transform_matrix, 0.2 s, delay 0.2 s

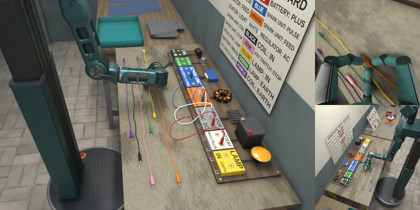R 386 168 7, 0 56 -83, 0 -83 -56, 23, tips 0 -20 136, 17 10 136, -17 10 136. Base. Camera 233 -894 755, 13 75 -65, 99 -14 3
matrix: 1.000 -0.002 -0.002 0.386 0.000 -0.830 0.558 0.168 -0.003 -0.558 -0.830 0.007; gripper: 0.023; thumb: 0.000 -0.020 0.136; index: 0.017 0.010 0.136; middle: -0.017 0.010 0.136
base: 0.000 0.000 0.000

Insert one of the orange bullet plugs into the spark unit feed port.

matrix: 1.000 -0.002 -0.001 0.386 -0.001 -0.830 0.558 0.168 -0.002 -0.558 -0.830 0.004; gripper: 0.014; thumb: 0.000 -0.015 0.136; index: 0.013 0.008 0.137; middle: -0.014 0.008 0.137
